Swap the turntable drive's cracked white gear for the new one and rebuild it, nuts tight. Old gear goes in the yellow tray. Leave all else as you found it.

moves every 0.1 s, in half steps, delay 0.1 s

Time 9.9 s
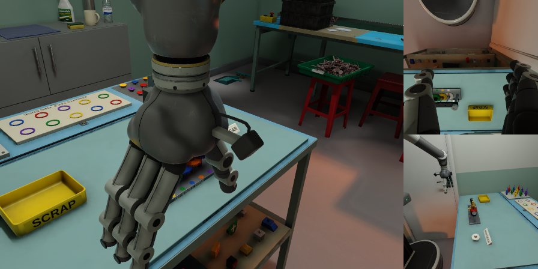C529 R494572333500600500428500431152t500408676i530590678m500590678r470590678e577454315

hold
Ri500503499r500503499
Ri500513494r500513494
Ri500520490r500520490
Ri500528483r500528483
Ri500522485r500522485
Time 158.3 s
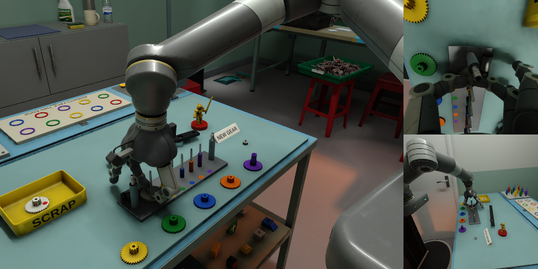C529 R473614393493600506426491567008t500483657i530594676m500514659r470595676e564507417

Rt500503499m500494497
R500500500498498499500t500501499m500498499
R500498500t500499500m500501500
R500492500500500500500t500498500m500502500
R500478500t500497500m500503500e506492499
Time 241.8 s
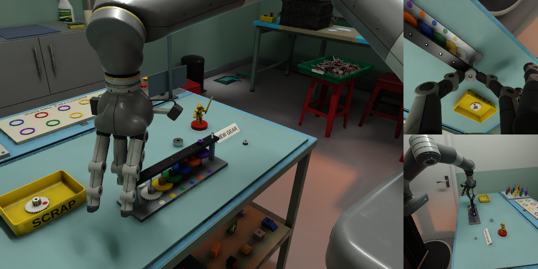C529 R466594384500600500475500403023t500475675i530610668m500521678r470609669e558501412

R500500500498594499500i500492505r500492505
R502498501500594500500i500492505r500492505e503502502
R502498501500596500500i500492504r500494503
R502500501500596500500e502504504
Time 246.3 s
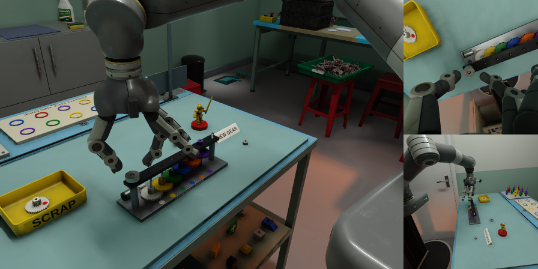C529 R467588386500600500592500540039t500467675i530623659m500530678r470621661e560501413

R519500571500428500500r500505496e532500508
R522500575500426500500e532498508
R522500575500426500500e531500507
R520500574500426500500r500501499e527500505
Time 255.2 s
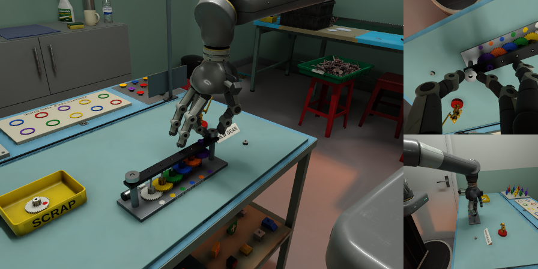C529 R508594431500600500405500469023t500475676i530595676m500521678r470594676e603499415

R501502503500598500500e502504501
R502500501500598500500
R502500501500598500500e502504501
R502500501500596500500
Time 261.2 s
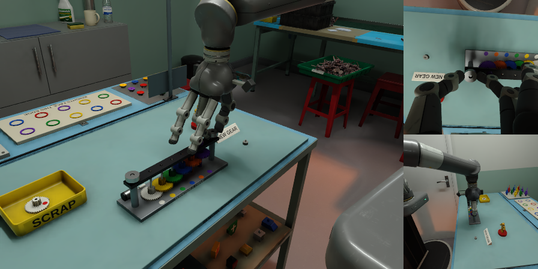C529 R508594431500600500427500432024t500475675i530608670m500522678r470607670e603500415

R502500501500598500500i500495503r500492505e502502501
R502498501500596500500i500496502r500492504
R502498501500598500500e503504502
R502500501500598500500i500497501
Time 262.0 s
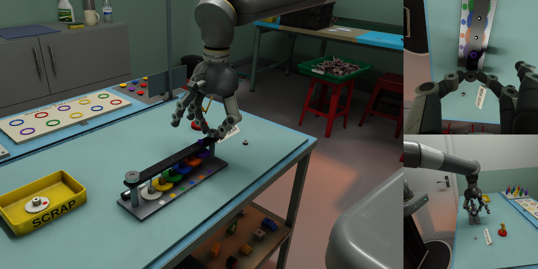C529 R508594431500600500427500568024t500475675i530599675m500522678r470595676e603501416

R502500501500596500500e503504502
R502498501500598500500i500498501
R502500501500598500500e504504500
R503500499500596500500
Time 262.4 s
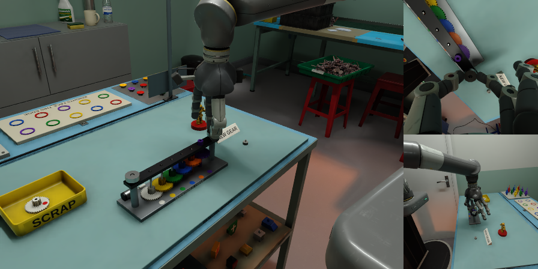C529 R508594431500600500492500600023t500475675i530596676m500522678r470595676e603501416

R503498499500596500500e503506502
R503500499500598500500
R503500499499598502500e503506502
R501498498500596500500
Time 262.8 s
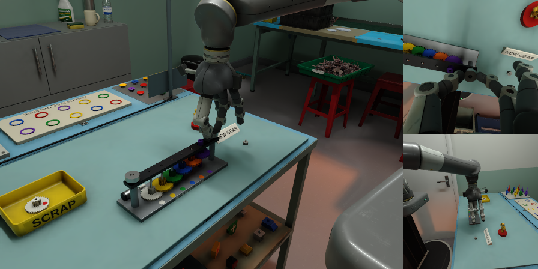C529 R508594431500600500562500579023t500474675i530595676m500521678r470595676e604502417

R501498498500598500500e502504501
R501500498500596500500t500505499m500493498
R501500498500592500500t500501500m500498500e503508502
R500498500500578500500t500499500m500501500
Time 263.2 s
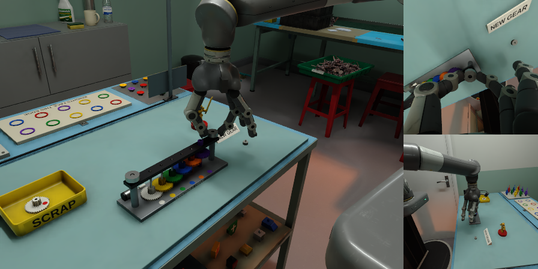C529 R509594431500600500599500517024t500474676i530595676m500521678r470595676e604503417

R500500500500544500500t500498500m500502500
Rt500497500m500503500
Rt500497500m500503500
hold
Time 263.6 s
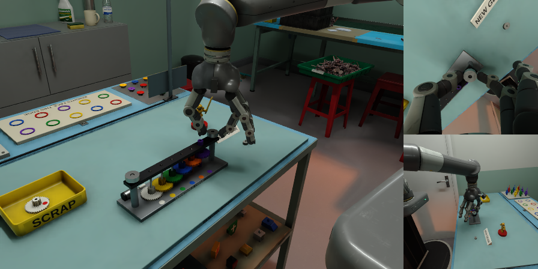C529 R509594431500600500599500489030t500471676i530595676m500525678r470595676e604504417

Rt500499500i500512493m500503500r500512494
R500498500500488500500i500517491r500519490
R500498500500452500500i500517490r500519489e500500500
R500496500500420500500i500515489m500501500r500513491
R499496502500406500500i500511491e498494499
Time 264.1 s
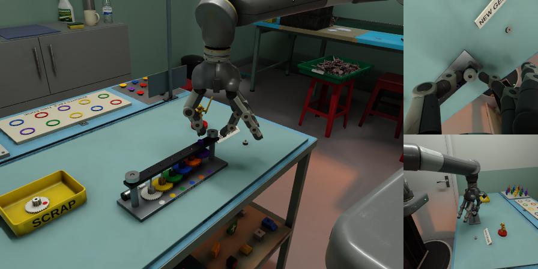C529 R509594431500600500600500506034t500470676i530612668m500527678r470612667e604504417

R499496502500404500500i500513489r500505496
R500498500500404500500r500505496e501496498
R500498500500404500500i500505496r500505496
R500498500500406500500i500505496r500505495e498498499
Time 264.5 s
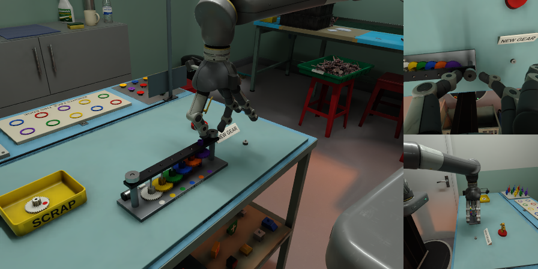C529 R508593431500600500571500570034t500470676i530621661m500528678r470619662e604502416

R500498500500406500500r500505496
R500500500500404500500i500502498e500500500
R500500500500404500500
R498500499500406500500i500502498r500504496
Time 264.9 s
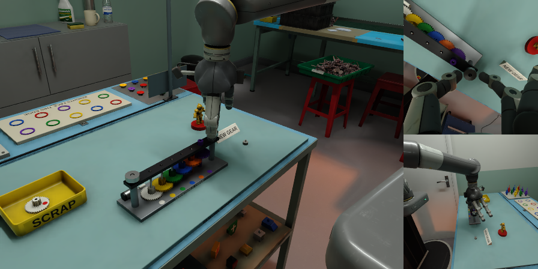C529 R508593431500600500506500600034t500470676i530623658m500528678r470621660e604501416

R498500499500406500500e498498499
R500500500500404500500
R502500501500404500500i500503497r500504496e500500500
R500498500500406500500
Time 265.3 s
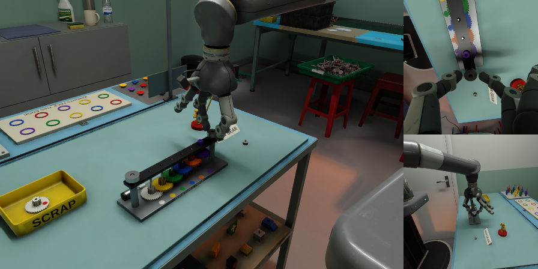C529 R508593431500600500438500578034t500470676i530623659m500528678r470622660e603501416

R501500498500406500500e500498500
R500500500500404500500
R500500500500404500500e498500499
R500500500500406500500
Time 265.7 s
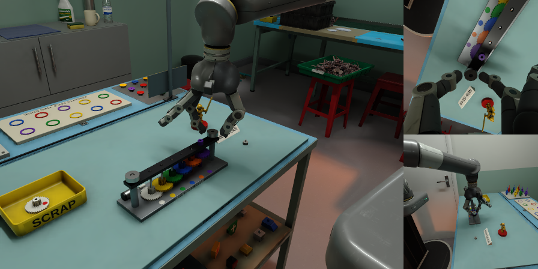C529 R508593431500600500401500517034t500470676i530622659m500528678r470622660e603500416

R500500500500406500500e500500500
R500498500502406501500
R500500500500404500500e500500500
R500500500501404498500
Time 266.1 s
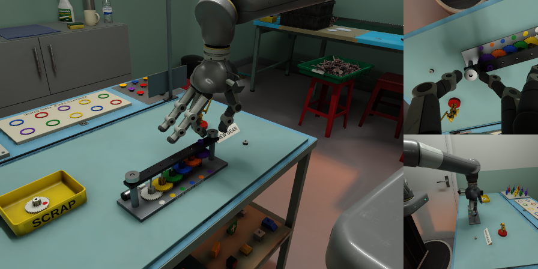C529 R508593431499600500415499447034t500470676i530622659m500528678r470622660e603500415

R500502500500406500500e497500501
R501502498500406500500
R502502501500404500500e502502501
R500502500502404501500
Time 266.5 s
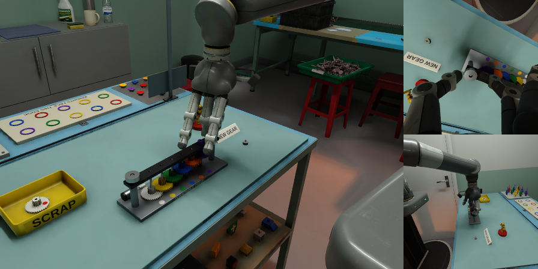C529 R508593431500600500472500404034t500470676i530622659m500528678r470622660e603499415

R500504500502406501500e500502500
R500504500501406498500t500505500i500502498m500494500r500503497
R500502500500404500500e497502501
R500500500500418500500t500505500m500494500
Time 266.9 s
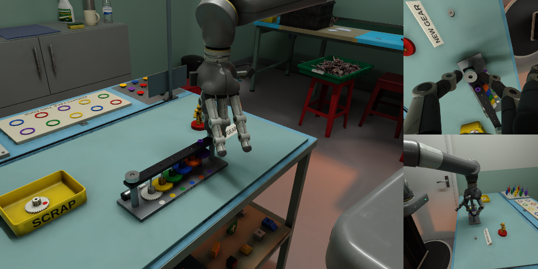C529 R509594431500600500543500410033t500471676i530622659m500527678r470622660e603499415

R500500500500488500500t500501500i500503497m500498499e501502503
R498500499500560500500t500503499i500502498m500495498r500503497
R500500500500592500500t500506498i500499501m500491497r500499501e502502501
R500498500500598500500t500507498i500495504m500488496r500495504
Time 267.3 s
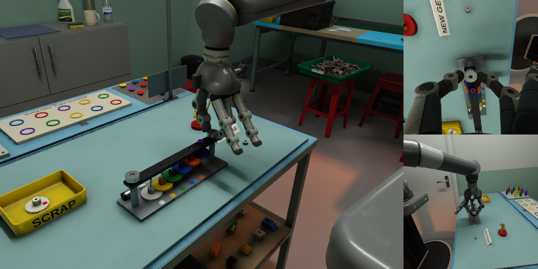C529 R508594431500600500554500416026t500474676i530621661m500523678r470621661e603499415

R500498500500598500500t500507498i500493506r500493506e502504501
R500500500500598500500t500508498i500492506m500488496r500492506
R500500500500598500500i500493505r500493505e502502501
R500498500500598500500i500495503r500495503
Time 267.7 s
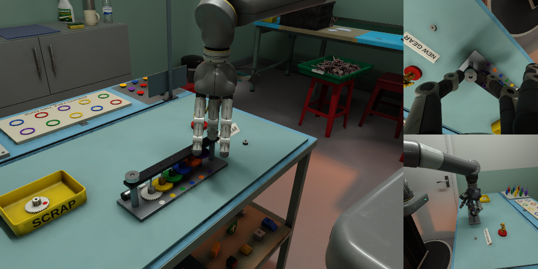C529 R508594431500600500483500402024t500475676i530614666m500522678r470613666e603500415

R499498502500596500500e502504501
R499498502500596500500
R500500500500598500500e502502501
R500500500500598500500
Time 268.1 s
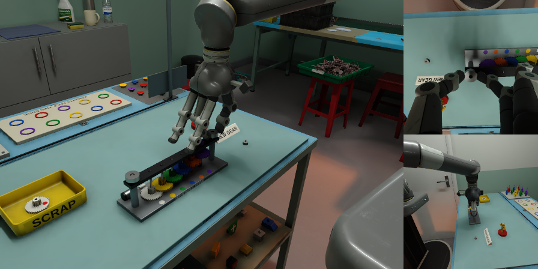C529 R508594431500600500421500439024t500475676i530603673m500522678r470603673e603500416

R499498502499596502500e503504502
R501498503500598500500
R502500501500598500500e502504501
R500500500500598500500
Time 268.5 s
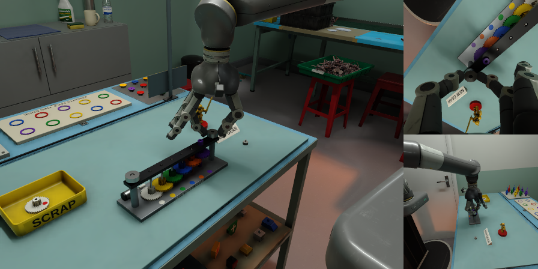C529 R508594431500600500400500510024t500475676i530603674m500522678r470602674e603501416

R502498501500596500500e503506502
R502500501500596500500
R502500501500598500500e503506502
R502498501500598500500
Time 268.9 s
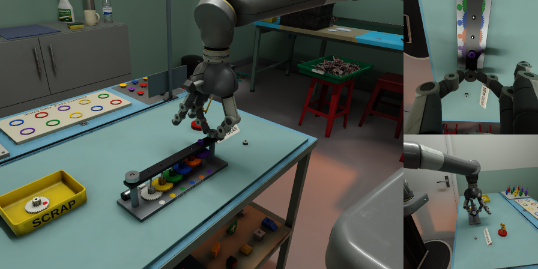C529 R508594431500600500433500574024t500475676i530603674m500522678r470602674e603501416

R502498501500598500500e503504502
R502498501500598500500
R502500501500596500500e503506502
R502498501500596500500
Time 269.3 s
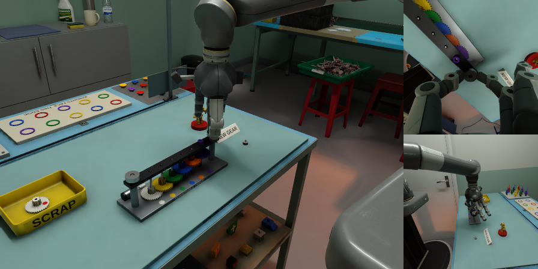C529 R508594431500600500502500600024t500475676i530603674m500522678r470602674e603502417

R502498501500598500500e506506501
R502500501502598501500
R500498500502596501500e503506502
R500498500500598500500
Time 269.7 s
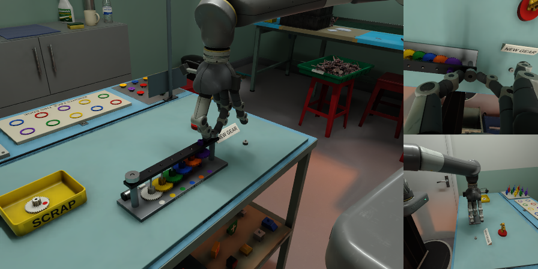C529 R508594431500600500569500573024t500475676i530603674m500521678r470602674e604504417

R500500500500596500500t500505498i500504498m500493498r500504498e501506503
R500498500500592500500t500501500i500501499m500498500r500501499
R500498500500566500500t500499500i500499500m500501500r500499500
R500498500500496500500t500498500i500499501m500502500r500499501e500500500
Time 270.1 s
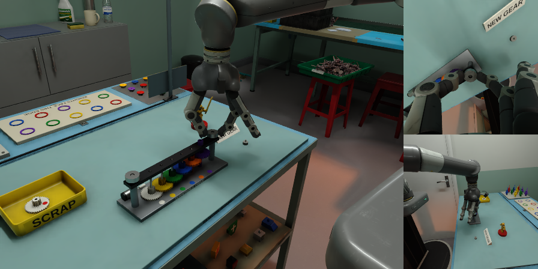C529 R508594431500600500600500508025t500474676i530604673m500522678r470604673e604505417

R500496500500432500500t500496500m500503500e501498498
R500496500500406500500t500496500m500504500
R500494500500402500500t500497500i500509494r500509494e499492497
R500496500500404500500i500515490r500515490
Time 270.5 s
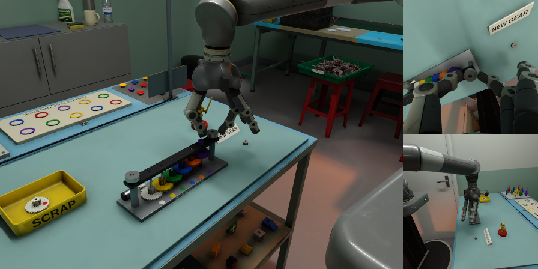C529 R508594431500600500592500540031t500471676i530603673m500525679r470603673e604504417

R502498501500406500500i500514490m500502500r500514490e499496497
R500500500500404500500i500512490r500512490
R498500499500404500500i500508493r500508493e498496499
R500500500500406500500i500505496r500505496
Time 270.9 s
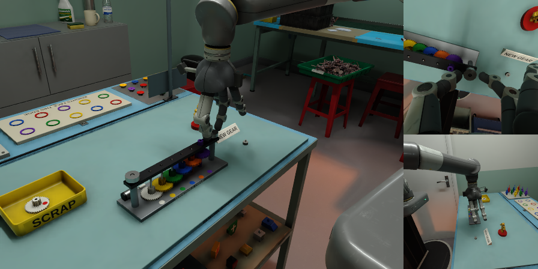C529 R508593431500600500541500591035t500469676i530617663m500528679r470617664e604502416

R500500500500404500500i500505496r500508493e498498499
R500500500500404500500i500505496r500505496
R498500499500406500500i500503497r500503497e498498499
R500498500500406500500r500501499
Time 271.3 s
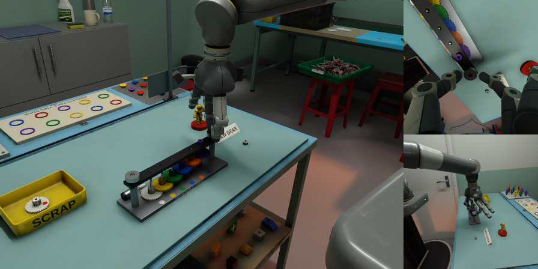C529 R508593431500600500470500595036t500469676i530622659m500528679r470624658e604501416

R500498500500404500500e498498499
R500500500500404500500i500501499
R501500498500406500500e499500502
R501500498501406498500
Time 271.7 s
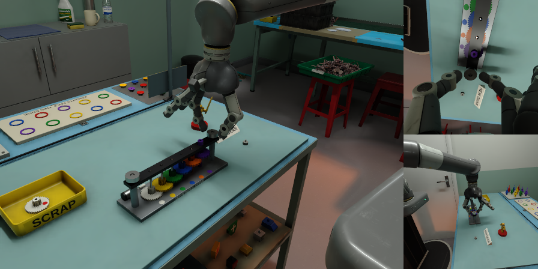C529 R508593431500600500414500551036t500469676i530624657m500528679r470625657e603501416

R500500500500406500500e498498499
R500500500500404500500
R500500500500404500500e503500499
R500500500502406501500
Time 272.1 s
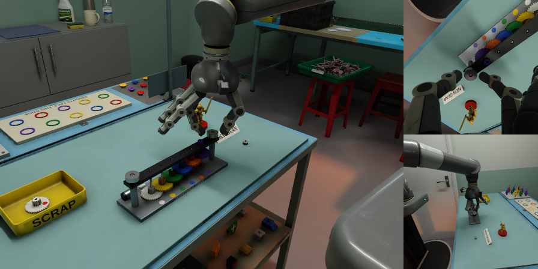C529 R508593431500600500402500481036t500469676i530624657m500528679r470625657e603500415

R500500500500406500500e500500500
R500498500500404500500
R500500500500404500500e498498499
R500502500501406498500
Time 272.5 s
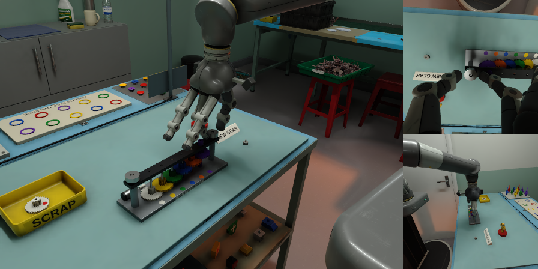C529 R508593431500600500440499420036t500469676i530624657m500528679r470625657e603500415

R500504500500406500500e499502502
R500504500500404500500
R502504501502406501500e502504501
R500504500502406501500t500506500m500494500
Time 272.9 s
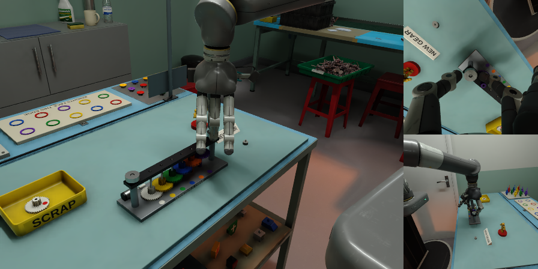C529 R508594431500600500509500400036t500469676i530624657m500528679r470625657e603499415

R500502500500404500500e499502502
R500500500500412500500t500506500m500494500
R500500500500446500500t500503499m500496499
Rt500505498i500496503m500493497r500497503
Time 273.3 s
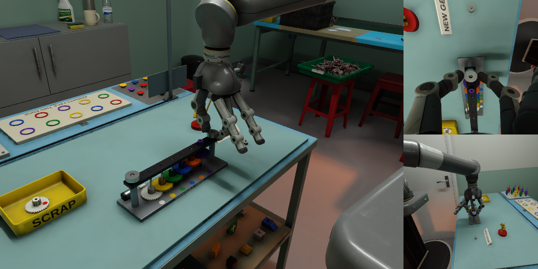C529 R508594431500600500572500430027t500474676i530624657m500524679r470625657e603500415

R500500500500498500500t500507497i500493506m500489496r500493506
Rt500507497i500492506m500489496r500493506
Rt500508497i500492506m500488496r500492506
R501498498500508500500t500509497i500492506m500486495r500492506
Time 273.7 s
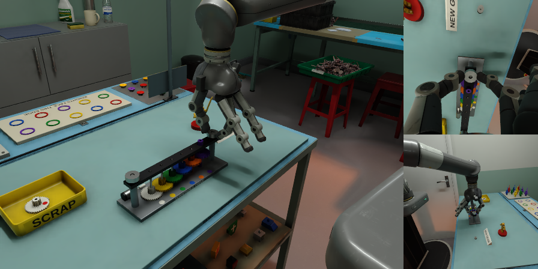C529 R509595431500600500577500436023t500475676i530619662m500522678r470619662e603499415

R501498498500542500500t500511497i500492505m500483494r500492506e499504502
R498498499500578500500t500512496i500492505r500492505
R498498499500594500500i500492505r500492505e499502502
R500498500500598500500i500492505r500493504
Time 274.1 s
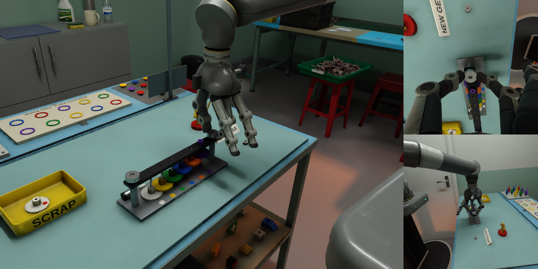C529 R509595431500600500554500416022t500476676i530609669m500521678r470610668e603500415

R500498500500598500500i500492505r500492504e502502501
R500498500500598500500i500491504r500493504
R500498500500598500500i500493503r500494503e500502500
R499498502500596500500r500495502
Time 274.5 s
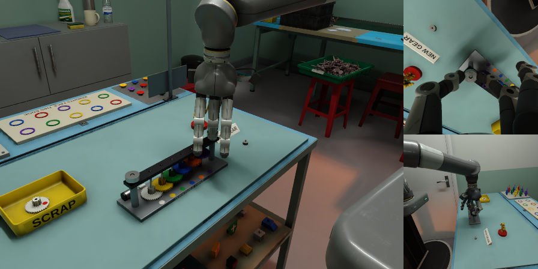C529 R509595431500600500482500402022t500476675i530599674m500522678r470601674e603500416

R499498502500596500500e499504502
R499498502500598500500r500497501
R499498502500598500500e502504501
R499498502500598500500
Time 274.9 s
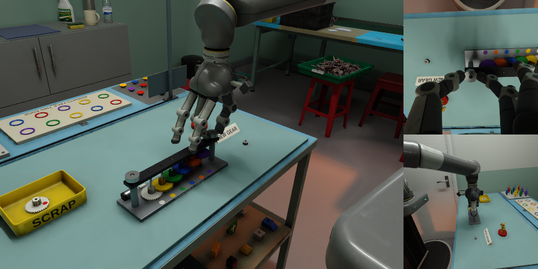C529 R508595431500600500420500440022t500476675i530595676m500522678r470595676e603500416

R499498502500598500500e503504502
R501498503500596500500
R501498503500596500500e503504502
R501498503500598500500
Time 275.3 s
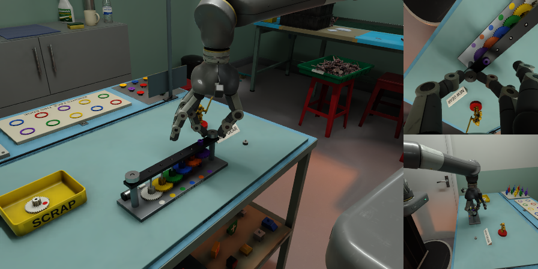C529 R508595431500600500400500509022t500476675i530595676m500522678r470595676e603501416

R501498503500598500500e502504501
R501498503500598500500
R501498503500598500500e503504502
R502498501500596500500
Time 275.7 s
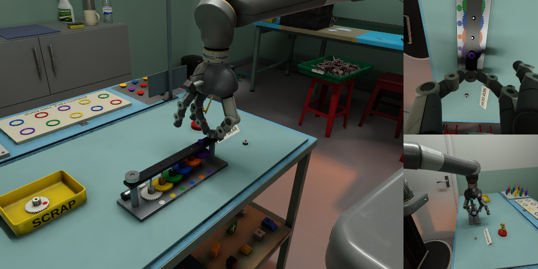C529 R508595431500600500433500575022t500476676i530595676m500522678r470595676e603502416

R503498502500596500500e502504501
R503498502500598500500
R503498502500598500500e503506502
R503496502500598500500
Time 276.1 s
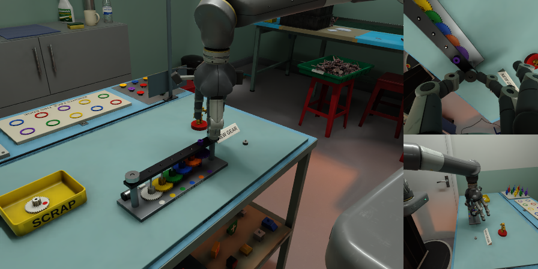C529 R508595431500600500501500600022t500476676i530595676m500521678r470595676e604503417

R502498501500598500500e503506502
R503498499500598500500
R503496499500596500500e503508502
R503498499500596500500
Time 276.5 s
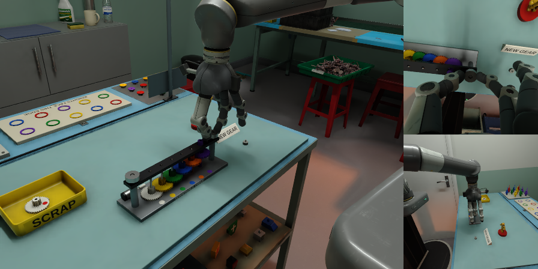C529 R508595431500600500569500572022t500475676i530595676m500521678r470595676e604504417

R503498499500596500500t500508498m500489496e503508502
R503496499500592500500t500502499m500497499
R501496498500566500500t500499500m500501500
R501496498500496500500t500498500m500503500e500498500
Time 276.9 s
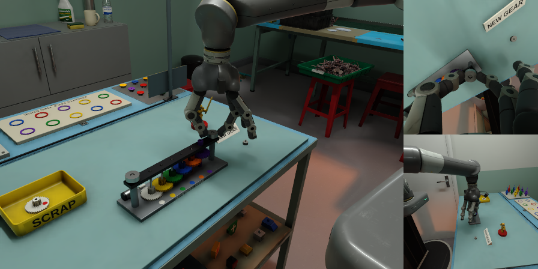C529 R508595431500600500600500509023t500475676i530595676m500521678r470595676e605506418

R500496500500432500500t500497500m500504500e498496499
R500496500500406500500t500496500m500504500
R500496500500404500500e498492496
R498496499500404500500i500504498m500502500r500504498
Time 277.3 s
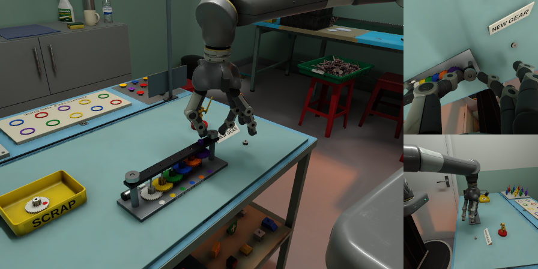C529 R509594431500600500592500540031t500471676i530595676m500525678r470595676e605504417

R500498500500404500500i500515492m500502500r500515492e497494498
R500498500500404500500i500517491r500520489e498498499
R500500500500404500500i500516490r500519488
R500500500500406500500i500514490r500515489e498496499
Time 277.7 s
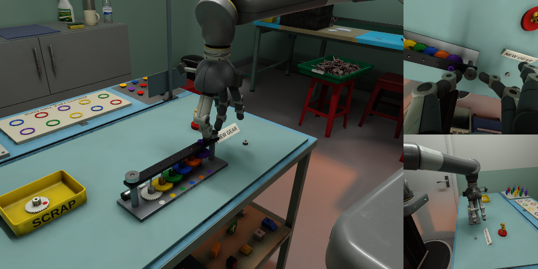C529 R508593431500600500541500591035t500470676i530607670m500528678r470608670e604503417

R500500500501406498500i500512491r500510492
R500500500500404500500i500509493r500507494e498496499
R500500500500404500500
R500500500500406500500i500502498e500500500
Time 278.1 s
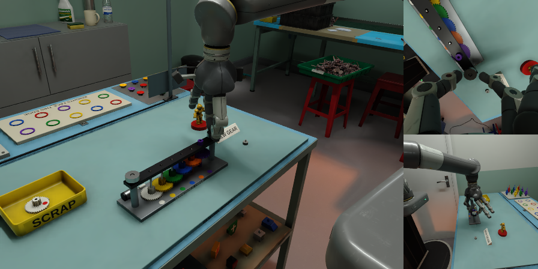C529 R508593431500600500470500595035t500469676i530622659m500528678r470623659e604502416

R500498500500406500500
R500500500500406500500e498498499
R500500500500404500500
R500500500500404500500e498498499
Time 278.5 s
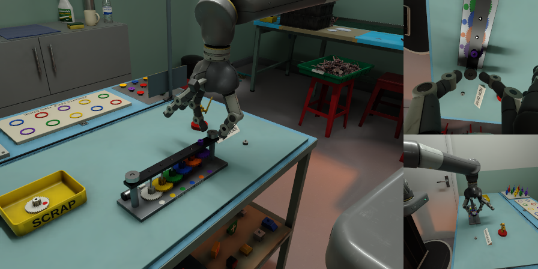C529 R508593431500600500414500551035t500469676i530624657m500528678r470624657e604501416

R500498500500406500500
R500500500500406500500e500500500
R500500500500406500500
R500500500500404500500e500498500
